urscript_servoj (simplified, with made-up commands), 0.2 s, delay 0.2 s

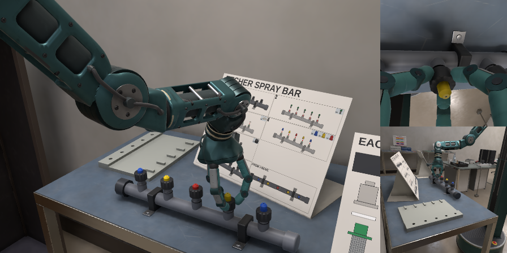R joints -11 31 53 26 -81 94, 531 97 86, 0 -25 -97, 6 -97 25, 25, tips 0 -23 151, 16 9 151, -18 11 153. Torso joints 834. Base. Camera 120 -509 556, 44 82 -37, 87 -49 -6
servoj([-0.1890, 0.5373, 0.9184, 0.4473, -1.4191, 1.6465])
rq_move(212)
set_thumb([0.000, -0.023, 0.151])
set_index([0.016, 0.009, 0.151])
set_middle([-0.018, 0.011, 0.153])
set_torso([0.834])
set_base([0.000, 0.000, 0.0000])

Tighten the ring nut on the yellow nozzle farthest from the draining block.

servoj([-0.2032, 0.4833, 1.0152, 0.2188, -1.1005, 2.6155])
rq_move(237)
set_thumb([0.000, -0.001, 0.141])
set_index([-0.012, -0.007, 0.132])
set_middle([0.014, -0.006, 0.131])
set_base([0.000, 0.000, 0.0006])
